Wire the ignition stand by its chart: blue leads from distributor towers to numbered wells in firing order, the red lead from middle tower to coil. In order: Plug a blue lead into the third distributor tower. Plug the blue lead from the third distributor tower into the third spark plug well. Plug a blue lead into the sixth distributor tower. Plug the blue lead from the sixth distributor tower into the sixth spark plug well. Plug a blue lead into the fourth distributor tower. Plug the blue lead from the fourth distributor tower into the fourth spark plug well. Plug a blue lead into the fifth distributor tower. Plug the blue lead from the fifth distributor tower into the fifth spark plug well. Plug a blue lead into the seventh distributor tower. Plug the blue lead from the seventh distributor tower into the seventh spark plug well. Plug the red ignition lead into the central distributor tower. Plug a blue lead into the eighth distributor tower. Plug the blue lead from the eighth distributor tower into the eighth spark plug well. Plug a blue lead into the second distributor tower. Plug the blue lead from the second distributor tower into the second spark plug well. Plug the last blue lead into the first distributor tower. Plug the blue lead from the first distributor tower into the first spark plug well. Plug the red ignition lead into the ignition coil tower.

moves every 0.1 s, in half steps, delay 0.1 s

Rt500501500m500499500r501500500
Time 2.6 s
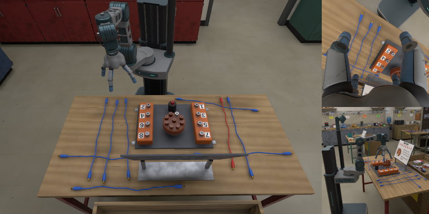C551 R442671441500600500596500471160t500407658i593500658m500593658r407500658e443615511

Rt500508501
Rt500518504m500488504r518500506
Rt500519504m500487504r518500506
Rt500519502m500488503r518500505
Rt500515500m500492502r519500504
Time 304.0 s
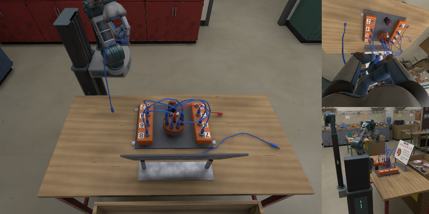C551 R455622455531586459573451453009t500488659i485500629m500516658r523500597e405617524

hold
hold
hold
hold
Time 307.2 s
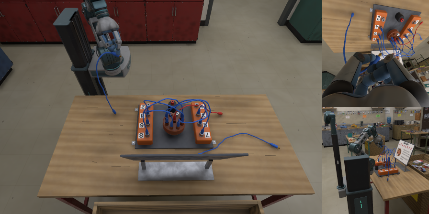C551 R443638447524583450572450452009t500488659i485500629m500516658r523500597e401624534

R552574484483510509500e634514575
R562570488483508509500e625492570
R573568491485506510500e594466556
R583568498485500513500e550450532
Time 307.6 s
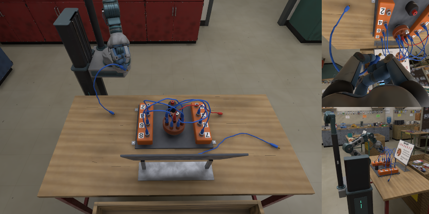C551 R451653443516579440571449452009t500488659i485500629m500516658r523500597e428626549

R585566502485496516500e518446504
R588562502486492517500
R593558502486486520500
R595556503486482526500
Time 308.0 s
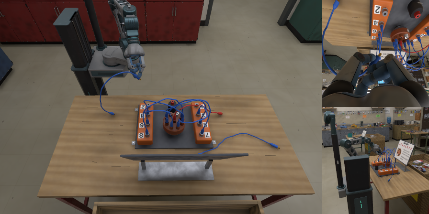C551 R470668441508573432578453458009t500488659i485500629m500516658r523500597e434615550

R595556503488478530500
R595556500488476533500
R592556498489474537500
R589556495489472540500
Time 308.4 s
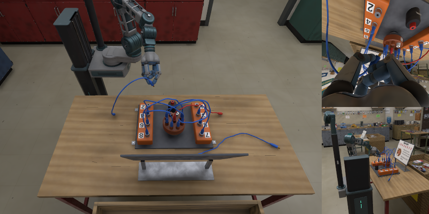C551 R489680440504569427591468474009t500488659i485500629m500516658r523500597e445608537

R588556488489472543500
R582558477490474541500
R573562463492478537500
R556558446493482527500
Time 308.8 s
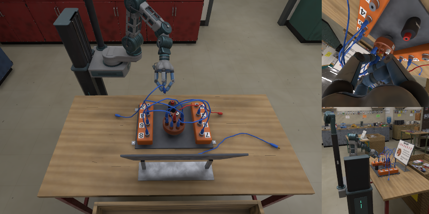C551 R506692437498564424600496494009t500488659i485500629m500516658r523500597e468609524

R535546433497490514500
R513532429
R504522436
R501514448
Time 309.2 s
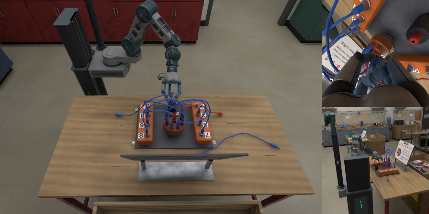C551 R514702424495562422600509501009t500488659i485500629m500516658r523500597e482616511

R500510458
R498506470
R497502486
hold
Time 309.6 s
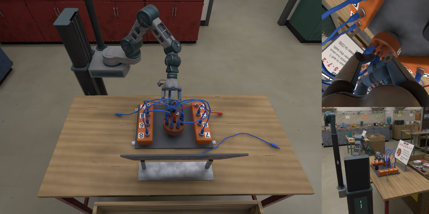C551 R514705415496562422600509501009t500488659i485500629m500516658r523500597e483619504

hold
R500500500
hold
hold
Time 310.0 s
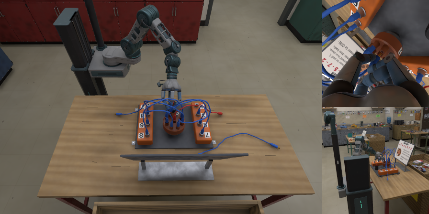C551 R514704414496562422600509502009t500488659i485500629m500516658r523500597e483618504

R500504500503500500500
R500508500507498501500
R500512500
R500512500503500500500
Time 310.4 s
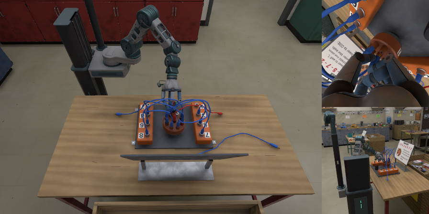C551 R514705414496564423600509502009t500488659i485500629m500516658r523500597e482618503

R500512500
R499512499
hold
hold
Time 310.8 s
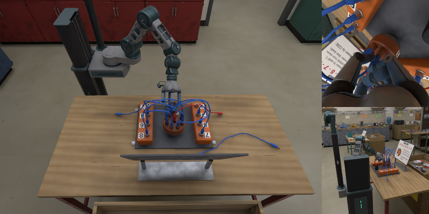C551 R514707414496565424600509502009t500488659i485500629m500516658r523500597e483619503

R500506500
hold
hold
hold
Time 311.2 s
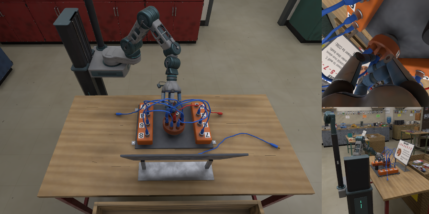C551 R514708414496565424600509502009t500488659i485500629m500516658r523500597e483619502

hold
R499510501
R499516501
R500520500
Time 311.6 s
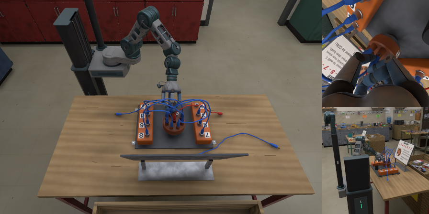C551 R514708414496565424600509502009t500488659i485500629m500516658r523500597e483619502

R500524500
R500528500
R500530500
R500520500
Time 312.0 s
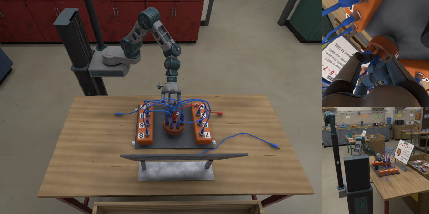C551 R514710414496564423600508502009t500488659i485500629m500516658r523500597e485621502

R500518500
R500516500
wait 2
R500506500
R500498500
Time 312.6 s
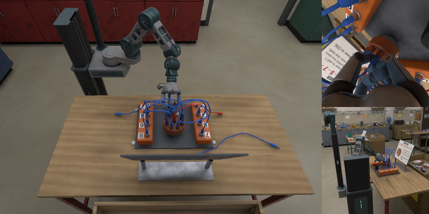C551 R514710414496564423600508502009t500488659i485500629m500516658r523500597e485621502

R500498500
R500498500
hold
hold
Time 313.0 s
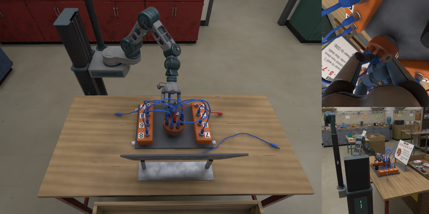C551 R514710414496565424600509502009t500488659i485500629m500516658r523500597e484620502

Rt500490499m500504500
Rm500506500
Rt500490499m500507500
Rt500489498
Rt500492500m500501500
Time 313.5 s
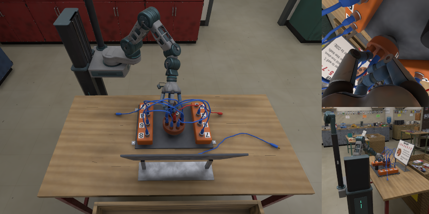C551 R514710414496565424600509503024t500478658i485500629m500521658r523500597e484620502

Rt500496500m500498499
Rm500497500
hold
Rt500501500m500499500
hold
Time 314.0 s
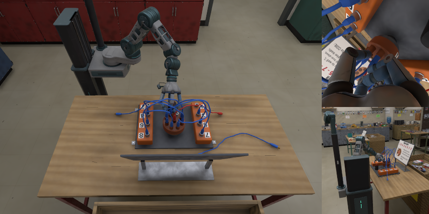C551 R514710414496565424600509503028t500473657i485500629m500520658r523500597e484620502

Rt500501500
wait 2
R500498508
R500496517
R502492530
R502490541
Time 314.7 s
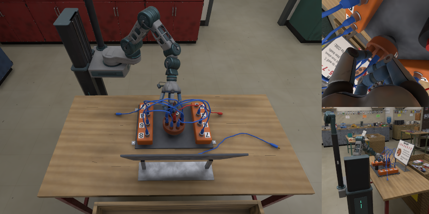C551 R514709416496565424600509503027t500474657i485500629m500520657r523500597e484619503

R501484554
R495484562
R474498564507496507500
R448516556519492515500
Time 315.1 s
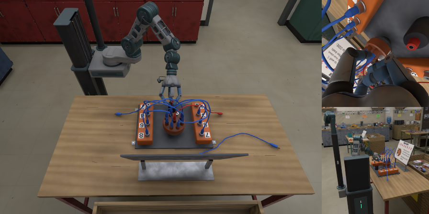C551 R514706427496565424600509503027t500474657i485500629m500520657r523500597e482616511

R423522536531484525500
R410518518541478529500
R404516504546472531500
R404518495547468529500
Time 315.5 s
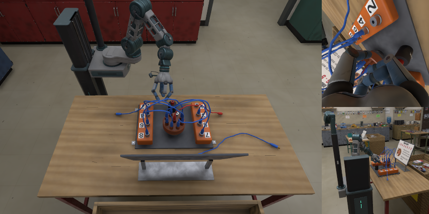C551 R502710436494575435597520513027t500474657i485500629m500520657r523500597e471611513

R404520492547464529500
R405520491546462528500
R405520494541460529500
R405520497538460529500
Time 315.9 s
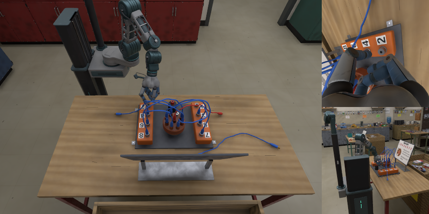C551 R480715436488592463583530548027t500474657i485500629m500520657r523500597e458608506

R408520499540464534500
R411522497541466535500
R412526492543468534500
R411532488541472532500
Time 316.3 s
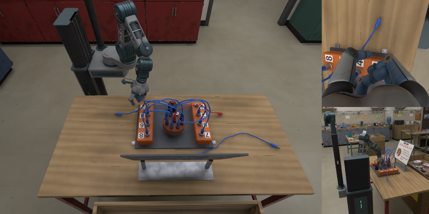C551 R460719437473595486559528576027t500474657i485500629m500520657r523500597e455610494

R412542484538478526500
R416550480534482522500
R430554477523488514500
R450550479510494507500
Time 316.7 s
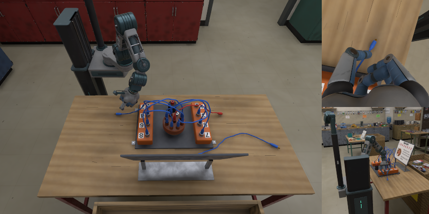C551 R441727435456590507540512591027t500474657i485500629m500520657r523500597e456616475

R473530488503498503500
hold
R500500500
hold
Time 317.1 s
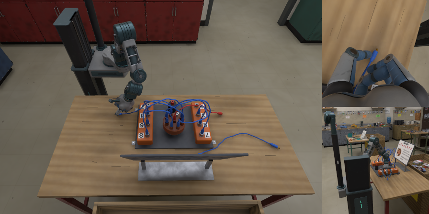C551 R434734432453588511537508593027t500474657i485500629m500520657r523500597e455621466

hold
Rm500496500
hold
hold
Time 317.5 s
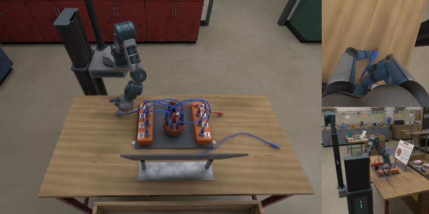C551 R434734432453588510537509593026t500474657i485500629m500519658r523500597e455621466

hold
hold
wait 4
R496508504499488496500
R494516509498476490500
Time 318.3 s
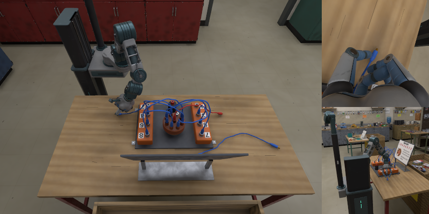C551 R434734432453588510536509593023t500474657i485500629m500516657r523500597e455621466

R492518509499482493500
R493520504
R490526504499498499500
R487528504
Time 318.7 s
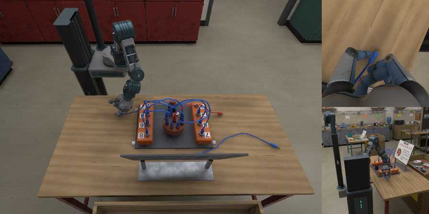C551 R433739433456590504527508596023t500474657i485500629m500516657r523500597e454620467

R489522503
R496516501
R500508500
hold
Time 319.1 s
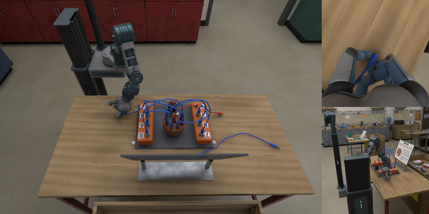C551 R431743434457590504526509596023t500474657i485500629m500516657r523500597e454622464

hold
Rt500511500m500490497
Rt500515499m500484492
Rt500516497m500484491
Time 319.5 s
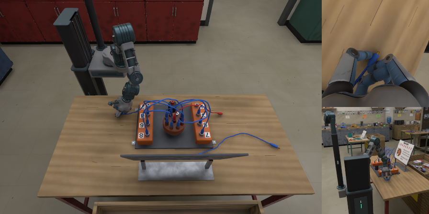C551 R431743434457590504526509596015t500478658i485500629m500512656r523500597e454622464

Rt500518494i497500497m500485490
Rt500520492m500485491
Rm500484490
Ri497500498m500482490
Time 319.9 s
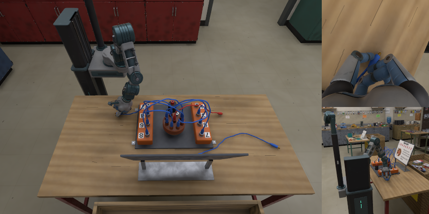C551 R431743434457590504526509596011t500483659i485500629m500513656r523500597e454622464

Rm500481489
Rm500480489
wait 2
R499488501
R500472503503500497500
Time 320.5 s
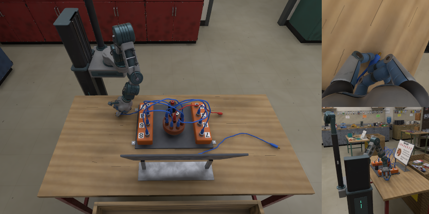C551 R431743434457590504526509596011t500484659i485500630m500514657r523500597e454622464

R507450510510502490500
R511436517521502481500
R510434510534504466500
R507440496542508452500
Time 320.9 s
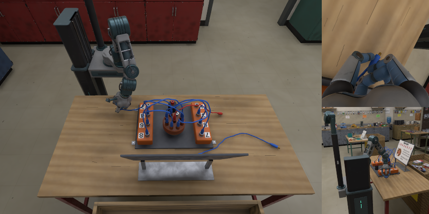C551 R433732437466593513527496596011t500484659i485500630m500514657r523500597e448616470

R501446484542512443500
R503454483539514440500
R507462484533518440500
R511468486529522442500
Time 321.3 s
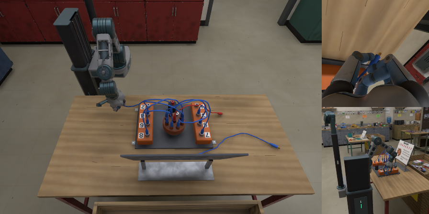C551 R436721435506592540526460588011t500484659i485500630m500514657r523500597e431615466

R521472487518530442500
R532474490507540442500
R548476494490546448500
R558482498473550459500
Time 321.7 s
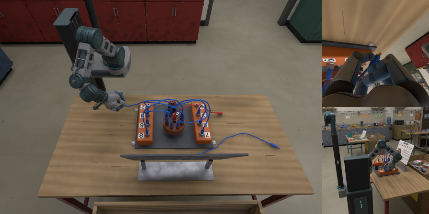C551 R442715432548578540525444579011t500484659i485500630m500514657r523500597e414621457

R565488499459550474500
R565494499449548484500
R565498499442542493500e566462607
R566502501438538501500e582474605
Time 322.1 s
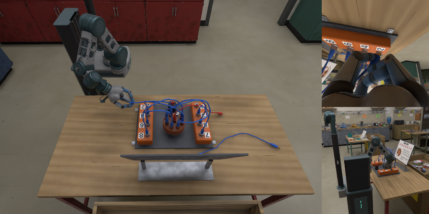C551 R454713431568574502541460582011t500484659i485500630m500514657r523500597e416614471

R571506508442528508500e589488598
R571508516449520512500e581502585
R562508525461512512500e563508576
R550506535475506509500e543508559
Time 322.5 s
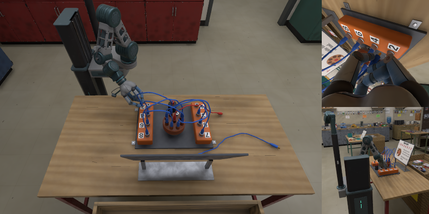C551 R471714431560567457559499580011t500484659i485500630m500514657r523500597e433611491

R537506536486502506500e530504549
R530506532e522504538
R519504524e512504523
R509502511
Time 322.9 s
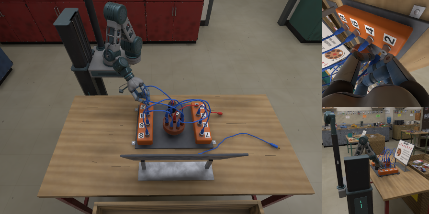C551 R478715438557565450560508579011t500485659i485500630m500514657r523500597e440612501

hold
hold
hold
hold
R499504499501500501500
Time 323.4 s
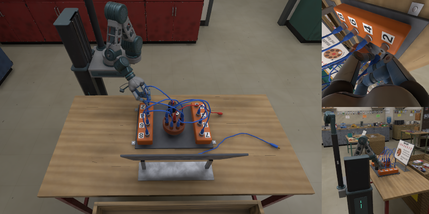C551 R479715438557565450560508579011t500485659i485500630m500514657r523500597e441612502

R499508499
R501510499503500500500e500508500
R501512499e499510499
R501512501e497512497
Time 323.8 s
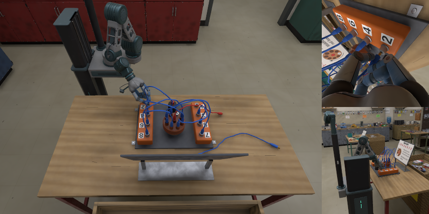C551 R478717438557566451561507579011t500485659i485500630m500514657r523500597e441613501

R499512499
R499508501
hold
hold
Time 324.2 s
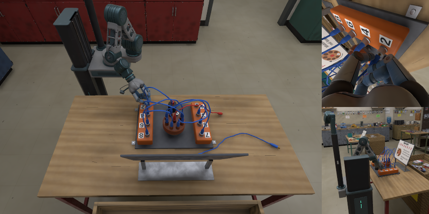C551 R478718438557566451560507579011t500485659i485500629m500514657r523500597e440615501

hold
R501510501
R501514501e499510499
R500518500e496514496
R500522500e496514490
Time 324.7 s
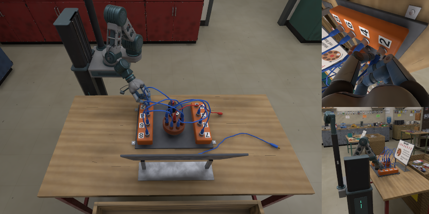C551 R479719438557566451561507579010t500485659i485500629m500514657r523500597e440616501

R500526500e496516490
R500528500
R499518501
R500516500
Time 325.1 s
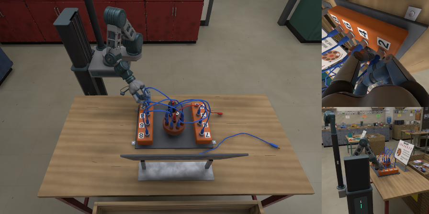C551 R479721438557565450560508579010t500485659i485500629m500514657r523500597e439618500

R500514500e503506506
Re501508501
hold
hold
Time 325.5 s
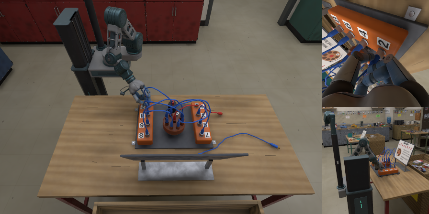C551 R479721438557565450560508579010t500485659i485500630m500514657r523500597e439618501

R500504500
R500496500
R500496500
hold
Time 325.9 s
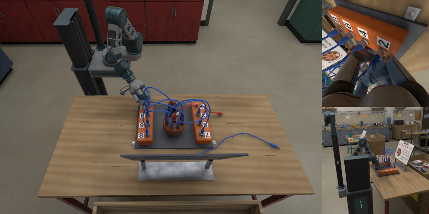C551 R479721438557566451560507579010t500485659i485500630m500514657r523500597e440618502

hold
Rt500490498m500504500
Rm500506500
Rt500490498m500507500
Rt500486499
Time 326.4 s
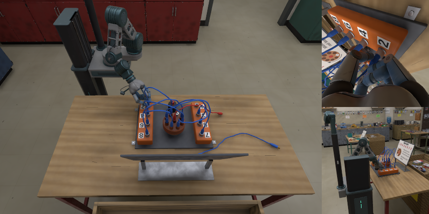C551 R479721438557566451560507579014t500482658i485500630m500515657r523500597e440617502

Rt500494500m500501500
Rt500499500m500498500
Rt500504501m500497500
hold
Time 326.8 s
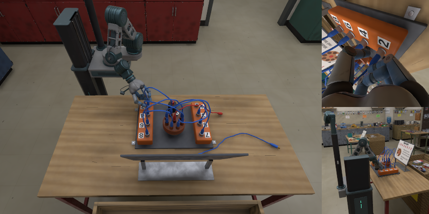C551 R479720438557566451560507579032t500469657i485500631m500520657r523500597e440617502

Rt500502500
hold
Rt500501500
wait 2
R494496506
R486494511
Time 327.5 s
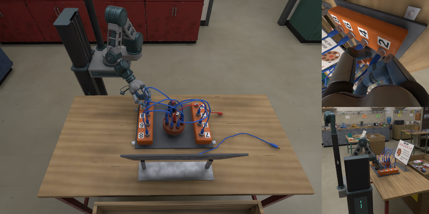C551 R479720438557566451560507579025t500473658i485500631m500518657r523500597e440617502

R479492519e490498527
R472488520501504501500i497500497e493496538
R469478500511516503500e510484541
R470470473524530504500
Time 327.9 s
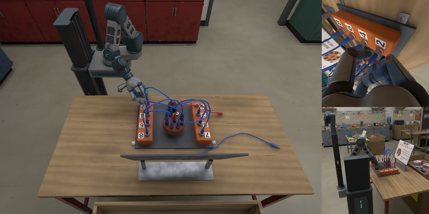C551 R474719441556566450561507579025t500473658i485500630m500518657r523500597e439616508

R480474472531546505500
R489482489531558508500
R496488507526566508500
R500492511520570508500
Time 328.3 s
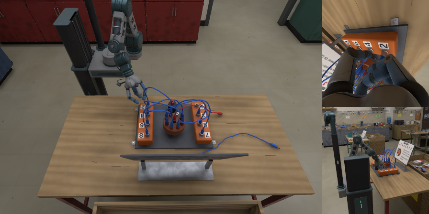C551 R469714438535579450585495552025t500473658i485500630m500518657r523500597e447611517

R500496514513572507500
R502498516506572508500
R503498517499572504500
R504500518490572499500
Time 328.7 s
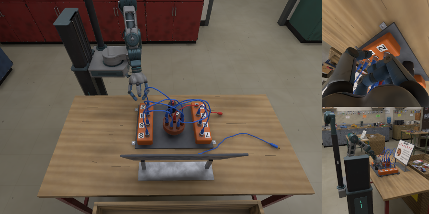C551 R468713441505584446600496502025t500473658i485500630m500518657r523500597e454609527

R502502518483572495500
R502502518479570490500
R500504517474566483500
R500502514473562476500
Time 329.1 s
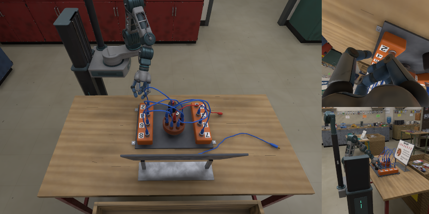C551 R467713444481578441588487454025t500473658i485500630m500518657r523500597e462611529

R499502513471558469500
R497500511473554462500
R494498509474552458500
R492496509477550452500
